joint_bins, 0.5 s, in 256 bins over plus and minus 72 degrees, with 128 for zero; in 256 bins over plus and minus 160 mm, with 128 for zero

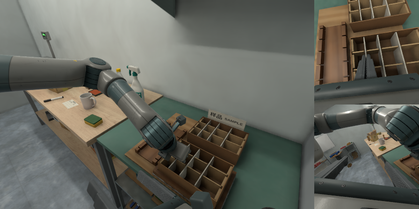R joints -4 11 6 132 -82 93 -17, 348 -60 230, -3 99 -13, 83 -5 -56, 128. L joints 76 9 -106 100 -138 82 107, 618 -32 65, 51 5 -86, 10 -100 -1, 2. Torso joints 826. Camera 266 -288 573, 58 63 -51, 71 -70 -4

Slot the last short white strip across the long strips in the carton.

128 128 128 129 128 128 128 255 129 128 129 129 129 129 128 34 128
